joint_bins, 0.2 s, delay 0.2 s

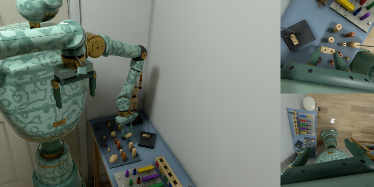R joints 123 17 -93 101 -94 109 -132, 348 -18 645, 0 1 -100, 0 -100 -1, 110. L joints 6 77 -92 105 -19 -36 -57, 114 423 111, 30 -2 -95, -3 -100 1, 43. Torso joints 515. Base. Camera 965 -336 1080, -61 60 -51, 67 74 7

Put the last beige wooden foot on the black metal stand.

128 128 128 128 128 128 128 255 128 134 133 139 148 115 144 78 128 128 128 128
